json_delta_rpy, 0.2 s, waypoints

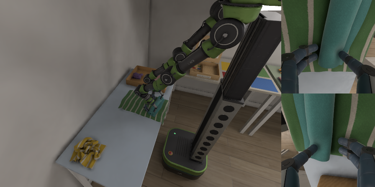R 410 -89 828, -20 1 -98, 98 0 -20, 44, tips 0 -31 145, 12 30 146, -12 30 147. L 423 95 828, -17 -1 -99, -99 0 17, 44, tips 0 31 146, 12 -30 147, -12 -30 147. Base. Camera 212 902 1760, 27 -70 -66, -93 -36 0

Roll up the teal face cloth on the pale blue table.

{"right": {"position": {"x": -0.5, "y": 0.0, "z": -0.4}, "rotation": {"roll": 0.0, "pitch": -0.1, "yaw": 0.0}, "thumb": {"thumb_x": 0.0, "thumb_y": -0.3, "thumb_z": 0.2}, "index": {"index_x": 0.0, "index_y": 0.1, "index_z": -0.1}, "middle": {"middle_x": 0.0, "middle_y": 0.1, "middle_z": 0.1}}, "left": {"position": {"x": 0.6, "y": 0.5, "z": 1.3}, "thumb": {"thumb_x": 0.0, "thumb_y": -0.2, "thumb_z": 0.0}, "index": {"index_x": 0.0, "index_y": -0.1, "index_z": -0.4}, "middle": {"middle_x": 0.0, "middle_y": -0.1, "middle_z": -0.1}}, "base": {"forward": 0.0, "left": 0.1, "turn_left": 0.0}}
